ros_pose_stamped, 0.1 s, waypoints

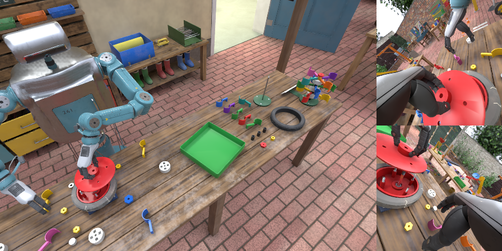R 497 -291 152, 0 1 -100, 94 33 0, 80, tips 15 -1 125, 24 95 126, 7 94 125. L 514 -60 193, 0 0 -100, -70 72 0, 30, tips 15 -23 124, 24 -68 126, 6 -69 125. Base. Camera 1154 19 946, -58 38 -72, 59 81 -4
right_pose: {position: {x: 0.4968, y: -0.2914, z: 0.1521}, orientation: {x: -0.580, y: -0.815, z: -0.004, w: 0.002}}
right_gripper: {position: 0.0803}
right_thumb: {thumb_x: 0.0147, thumb_y: -0.0010, thumb_z: 0.1246}
right_index: {index_x: 0.0242, index_y: 0.0945, index_z: 0.1255}
right_middle: {middle_x: 0.0065, middle_y: 0.0939, middle_z: 0.1254}
left_pose: {position: {x: 0.5142, y: -0.0605, z: 0.1928}, orientation: {x: -0.377, y: 0.926, z: 0.001, w: 0.003}}
left_gripper: {position: 0.0302}
left_thumb: {thumb_x: 0.0149, thumb_y: -0.0234, thumb_z: 0.1243}
left_index: {index_x: 0.0244, index_y: -0.0682, index_z: 0.1257}
left_middle: {middle_x: 0.0057, middle_y: -0.0689, middle_z: 0.1251}
base: {forward: 0.0000, left: 0.0000, turn_left: 0.000}

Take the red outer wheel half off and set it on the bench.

right_pose: {position: {x: 0.4970, y: -0.2912, z: 0.1525}, orientation: {x: -0.578, y: -0.816, z: -0.003, w: 0.003}}
right_gripper: {position: 0.0796}
right_thumb: {thumb_x: 0.0148, thumb_y: -0.0009, thumb_z: 0.1246}
right_index: {index_x: 0.0241, index_y: 0.0948, index_z: 0.1255}
right_middle: {middle_x: 0.0064, middle_y: 0.0940, middle_z: 0.1254}
left_pose: {position: {x: 0.5270, y: 0.0417, z: 0.1928}, orientation: {x: -0.377, y: 0.926, z: 0.002, w: 0.002}}
left_gripper: {position: 0.0164}
left_thumb: {thumb_x: 0.0185, thumb_y: -0.0558, thumb_z: 0.1128}
left_index: {index_x: 0.0219, index_y: -0.0510, index_z: 0.1207}
left_middle: {middle_x: 0.0053, middle_y: -0.0534, middle_z: 0.1192}
base: {forward: 0.0002, left: 0.0002, turn_left: 0.000}
